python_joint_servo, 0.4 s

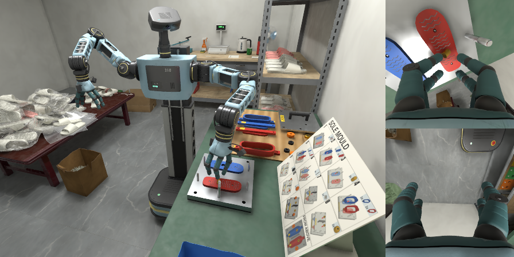R joints 25 132 -22 135 -56 71 112, 302 -360 197, 0 0 -100, 0 100 0, 112, tips 19 -66 131, 19 66 131, -19 66 131, -19 -66 131. L joints 90 58 -96 75 -85 72 -11, 579 364 84, 18 -12 -98, 87 -45 21, 24, tips 19 20 131, 19 -20 131, -19 -21 131, -19 21 131. Torso joints 684. Base. Camera 1185 431 603, -85 -22 -48, -23 97 -3
right.servo_j([0.435, 2.306, -0.377, 2.355, -0.972, 1.238, 1.951])
right.gripper.move(0.112)
right.move_thumb(0.019, -0.066, 0.131)
right.move_index(0.019, 0.066, 0.131)
right.move_middle(-0.019, 0.066, 0.131)
right.move_ring(-0.019, -0.066, 0.131)
left.servo_j([1.570, 1.010, -1.669, 1.315, -1.487, 1.265, -0.186])
left.gripper.move(0.024)
left.move_thumb(0.019, 0.020, 0.131)
left.move_index(0.019, -0.020, 0.131)
left.move_middle(-0.019, -0.021, 0.131)
left.move_ring(-0.019, 0.021, 0.131)
torso.move(0.684)
base.move(0.000, 0.000, 0.000)

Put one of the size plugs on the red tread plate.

left.servo_j([1.587, 1.083, -1.657, 1.442, -1.577, 1.268, -0.809])
left.gripper.move(0.022)
left.move_thumb(0.019, 0.019, 0.131)
left.move_index(0.019, -0.019, 0.131)
left.move_middle(-0.019, -0.020, 0.131)
left.move_ring(-0.019, 0.020, 0.131)
